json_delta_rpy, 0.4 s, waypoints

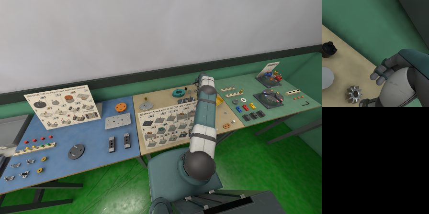R 751 -376 64, -5 -19 -98, 97 -25 0, 41, tips 15 19 125, 21 75 126, 4 75 125. Base. Camera 13 158 818, 59 -12 -80, -20 -98 0

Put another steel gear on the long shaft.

{"arm": {"position": {"x": -0.6, "y": 1.2, "z": -0.2}, "grip": 0.48, "thumb": {"thumb_x": 0.0, "thumb_y": -2.8, "thumb_z": 0.0}, "index": {"index_x": 0.0, "index_y": 2.6, "index_z": 0.0}, "middle": {"middle_x": 0.0, "middle_y": 2.8, "middle_z": 0.0}}, "base": {"forward": -0.2, "left": 0.0, "turn_left": 0.0}}
